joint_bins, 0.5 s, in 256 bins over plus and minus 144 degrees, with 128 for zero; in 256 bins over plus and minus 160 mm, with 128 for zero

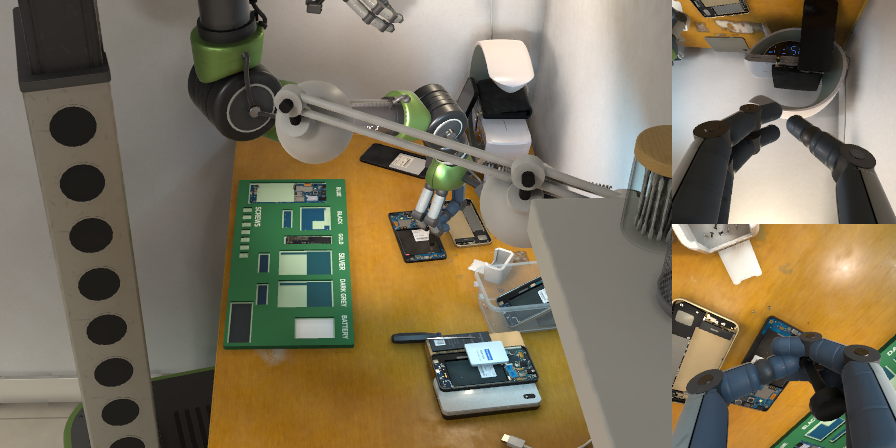R joints -13 -4 79 13 -47 156, 431 -126 52, -15 -7 -99, -85 -50 17, 0, tips 0 4 125, 12 -1 128, -12 4 128. L joints -18 -31 128 -46 -57 -61, 438 165 302, 71 -29 -64, 35 94 -4, 4, tips 0 11 146, 12 -10 147, -12 -10 147. Torso joints 792. Base. Camera -116 -1398 1054, 23 78 -58, 96 -28 0

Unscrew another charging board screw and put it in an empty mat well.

128 128 127 127 128 129 0 128 128 128 128 128 128 128 128 128 128 128 128 128 128 128 9 128 128 128 128 128 128 128 128 128 128 128 128 128
